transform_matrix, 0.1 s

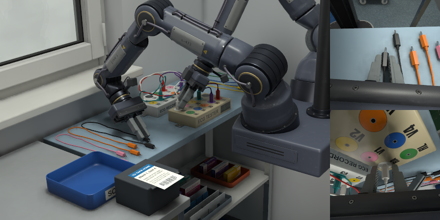R 433 70 60, 33 46 -83, -81 59 1, 25. L 430 266 18, -73 11 -67, 15 99 0, 13. Base. Camera -616 1417 707, 59 -72 -36, -78 -63 -3
right matrix: -0.493 -0.806 0.329 0.433 -0.664 0.592 0.456 0.070 -0.562 0.007 -0.827 0.060; gripper: 0.025
left matrix: -0.665 0.146 -0.732 0.430 0.099 0.989 0.108 0.266 0.740 0.000 -0.672 0.018; gripper: 0.013
base: 0.000 0.000 0.000

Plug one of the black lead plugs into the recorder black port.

right matrix: -0.497 -0.806 0.323 0.432 -0.671 0.592 0.447 0.068 -0.551 0.005 -0.835 0.076
left matrix: -0.684 0.146 -0.715 0.431 0.099 0.989 0.107 0.265 0.723 0.002 -0.691 0.033; gripper: 0.000
